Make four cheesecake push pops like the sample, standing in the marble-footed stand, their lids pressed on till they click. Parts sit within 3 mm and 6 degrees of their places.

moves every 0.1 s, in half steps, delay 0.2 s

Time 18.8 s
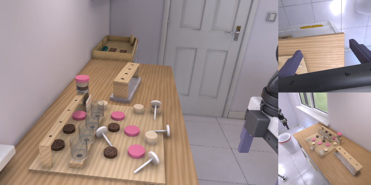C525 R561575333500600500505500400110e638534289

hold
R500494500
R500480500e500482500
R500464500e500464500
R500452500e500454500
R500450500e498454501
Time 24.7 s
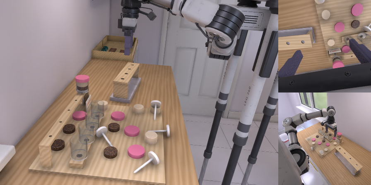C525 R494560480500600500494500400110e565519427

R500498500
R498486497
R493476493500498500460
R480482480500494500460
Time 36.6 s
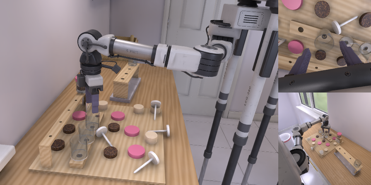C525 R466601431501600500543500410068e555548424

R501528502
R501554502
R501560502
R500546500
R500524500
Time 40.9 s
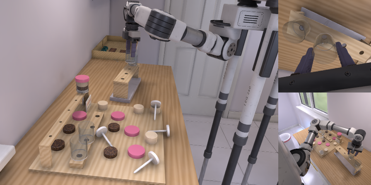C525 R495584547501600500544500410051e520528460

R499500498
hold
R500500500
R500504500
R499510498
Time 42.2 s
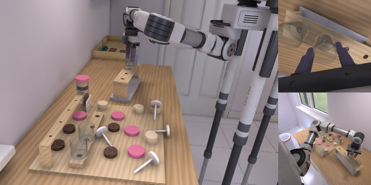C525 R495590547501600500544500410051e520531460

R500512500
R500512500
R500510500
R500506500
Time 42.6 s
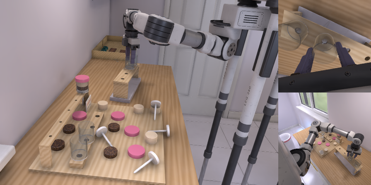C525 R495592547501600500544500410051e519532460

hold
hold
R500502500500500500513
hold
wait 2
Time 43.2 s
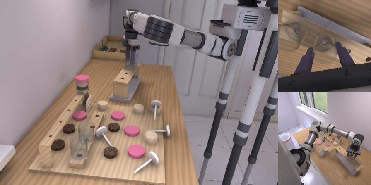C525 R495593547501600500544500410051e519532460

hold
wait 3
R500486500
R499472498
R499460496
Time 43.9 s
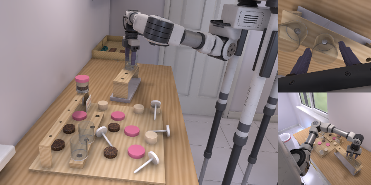C525 R495593547501600500544500410064e519533460

R499454491
R494452473
R487454447500498500504
R481460412499496498500
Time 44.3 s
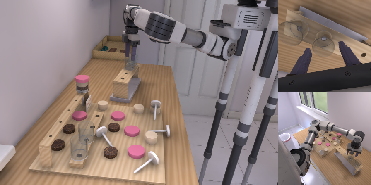C525 R495586546500600500544500410064e521529459

R474468388500496500500
R473478374500494500500
R472488370500492500500
R472494370499492498500
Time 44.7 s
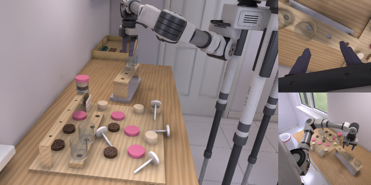C525 R490577529500600500546500411068e529527448

R471498368499492498500
R471502368498492501500
R471506368498492501500
R472510370498490501500
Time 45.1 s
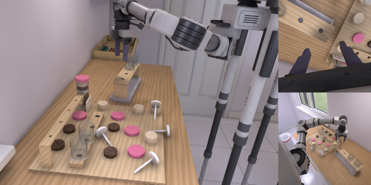C525 R483575498501600501551500414068e546532432

R471514371498490501500
R471516371500492500500
R471518371500492500500
R472522370498490501500
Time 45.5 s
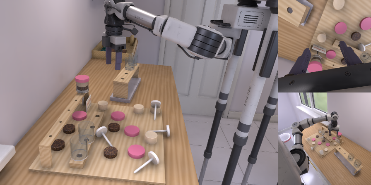C525 R478577474500600500556500417068e554534427

R472526373498492501500
R472530373498492501500
R471536376498492501500
R472542380498494501500
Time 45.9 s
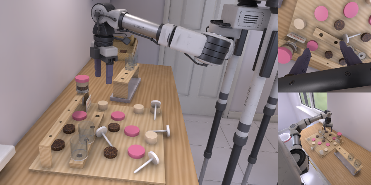C525 R472582446501600501561500421068e558538424

R473548389498496501500
R478554412
R483554437498498501500
R490544466
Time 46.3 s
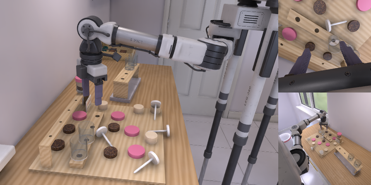C525 R467591421501600501565500424068e556543424

R494530487
R496516498
hold
hold
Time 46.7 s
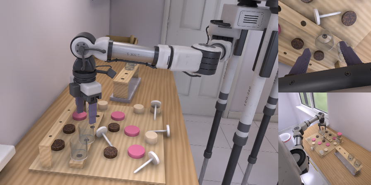C525 R465600412501600501565500424068e554547425

hold
R501528502
R501554502
R501560502
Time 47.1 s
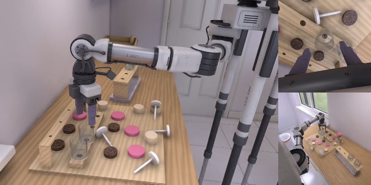C525 R464601412500600500565500424068e554548425

R500544500
R500524500499500498500
hold
hold
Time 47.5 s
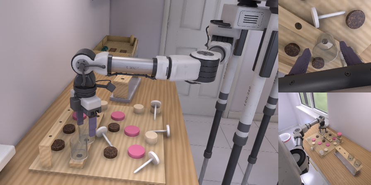C525 R465612412501600500565500424068e554553424

R500500500500500500477
hold
hold
hold
hold
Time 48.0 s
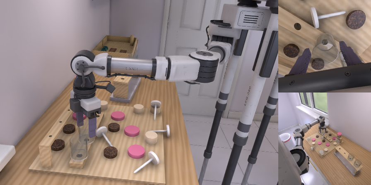C525 R465613412501600500565499424061e554553424

hold
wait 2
R500486500
R500468500
R502450506
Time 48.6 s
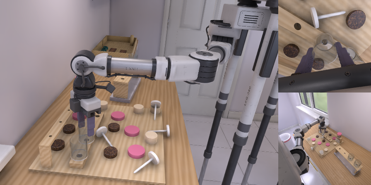C525 R464612412501600500565499424049e554553424

R506438520
R512430552
R519428583
R524434606
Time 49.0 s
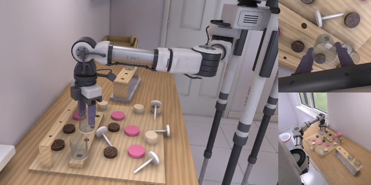C525 R465602415501600500565499424049e554548424

R527442618
R527452626
R529458629
R529464632
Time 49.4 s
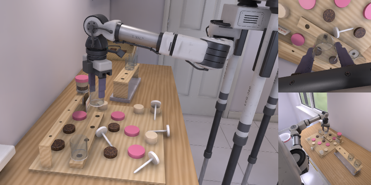C525 R470588437501600499565499424049e558541423

R530468633
R531472635
R531474635
R529480636
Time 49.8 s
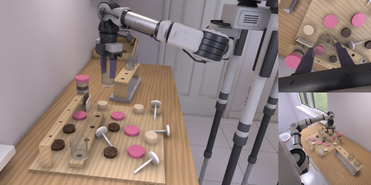C525 R477580465501600499565499424049e557536425

R529484636
R529490636
R529496636
R530506633
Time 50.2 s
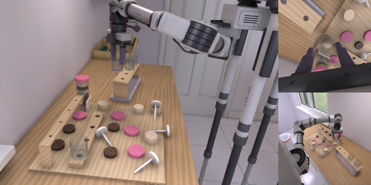C525 R483576493501600499565499424049e549531430

R528516627
R523530604
R517540577
R510538544
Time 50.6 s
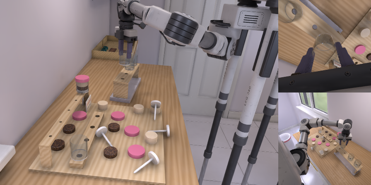C525 R489578521501600499565499424049e536527442

R504530517
R502516503
hold
hold
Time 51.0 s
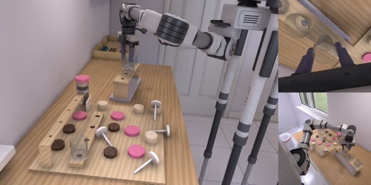C525 R491585529501600500565499424049e529529447

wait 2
R500502500
R499506498
R499510498
R499512498
R497512499
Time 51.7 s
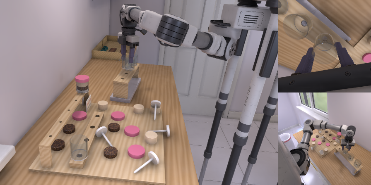C525 R492586529501600500565499424049e529530447

R497510499
R500510500
R500512500
R500512500
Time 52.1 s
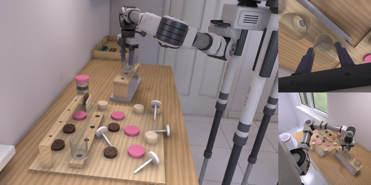C525 R491588528501600500565499424049e529531447

R500512500
R500512500
R500512500
R500510500
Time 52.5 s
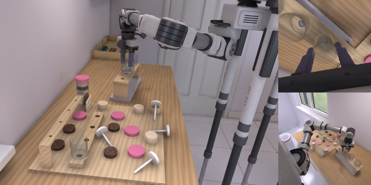C525 R491591528501600500565499424049e529532447

R500510500
R500508500
hold
R500500500
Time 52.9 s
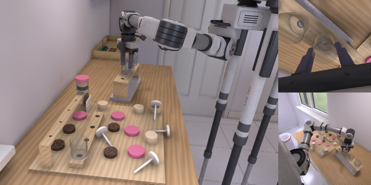C525 R491593528501600500565499424049e529533446

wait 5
R500500500500500500514
hold
hold
hold
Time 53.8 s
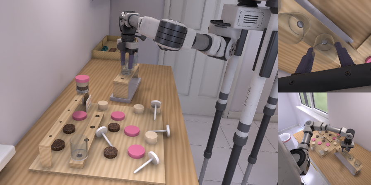C525 R491593528501600500565499424049e529533446

hold
hold
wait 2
R500486500
R501470497
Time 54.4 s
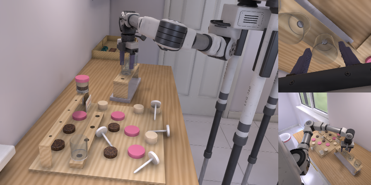C525 R491593528501600500565499424063e529533446

R499458496
R498452489
R493450467502498499500
R488454438502498499504
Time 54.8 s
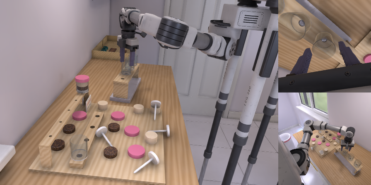C525 R491588528501600500565499424063e530531446

R482462407500496500500
R477470384500494500500
R473480372500494500500
R474488369500494500500
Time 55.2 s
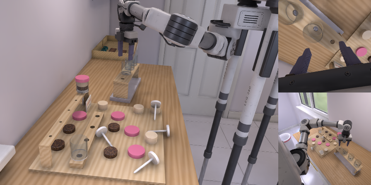C525 R488577512501600501567500426067e541529437

R474496369498492501500
R474500369498492501500
R474504369499492498500
R474508369499490498500
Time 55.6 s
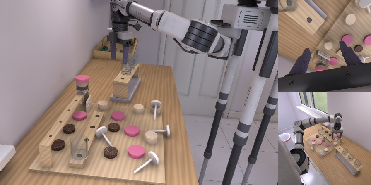C525 R483575488501600501570500429067e550531429

R473510372498490501500
R473512372498490501500
R472516370498490501500
R472520370498492501500
